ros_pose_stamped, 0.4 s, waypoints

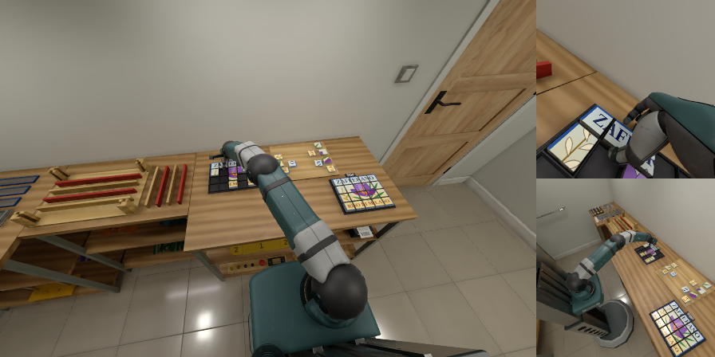R 774 314 30, -2 23 -97, 100 8 0, 31, tips 14 15 124, 15 78 125, 7 43 67. Base. Head -8 51. Camera 15 162 796, 62 -9 -78, -14 -99 0
pose: {position: {x: 0.7741, y: 0.3145, z: 0.0299}, orientation: {x: -0.673, y: -0.730, z: -0.077, w: 0.087}}
gripper: {position: 0.0307}
thumb: {thumb_x: 0.0145, thumb_y: 0.0151, thumb_z: 0.1241}
index: {index_x: 0.0149, index_y: 0.0784, index_z: 0.1253}
middle: {middle_x: 0.0066, middle_y: 0.0432, middle_z: 0.0673}
base: {forward: 0.0000, left: 0.0000, turn_left: 0.000}
head: {pan: -0.141, tilt: 0.891}

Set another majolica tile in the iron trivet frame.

pose: {position: {x: 0.7784, y: 0.1728, z: 0.0621}, orientation: {x: -0.762, y: -0.627, z: -0.130, w: 0.094}}
gripper: {position: 0.0384}
thumb: {thumb_x: 0.0149, thumb_y: 0.0097, thumb_z: 0.1241}
index: {index_x: 0.0149, index_y: 0.0838, index_z: 0.1253}
middle: {middle_x: 0.0066, middle_y: 0.0431, middle_z: 0.0738}
head: {pan: -0.141, tilt: 0.890}
